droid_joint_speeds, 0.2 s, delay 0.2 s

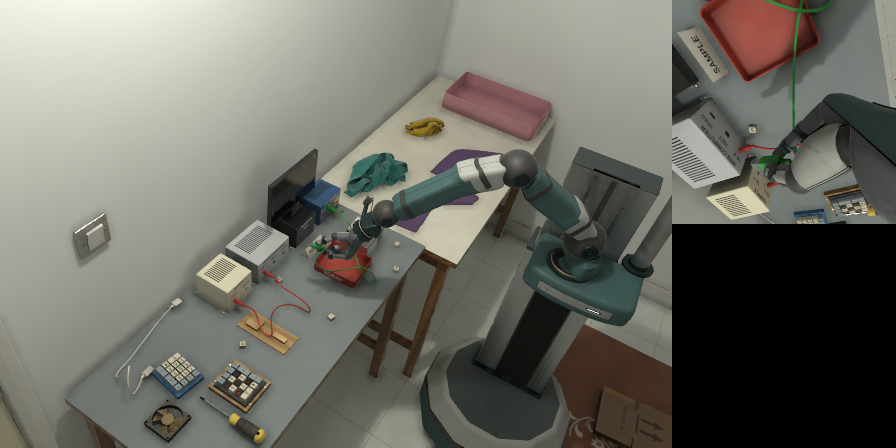R joints 60 44 84 15 -168, 409 -641 184, 37 -89 -28, 1 31 -95, 1, tips 16 34 124, 16 56 125, 7 45 63. Torso joints 617. Base. Camera 1482 -90 1388, -67 -32 -68, -51 85 10

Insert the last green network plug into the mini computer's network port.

[0.06, 0.70, -0.61, -0.41, -0.07, 1.00, 0.000, 0.000, 0.000, 0.000, 0.000, 0.000, 0.000, 0.000, 0.000, 0.000, 0.000, 0.000, 0.00]
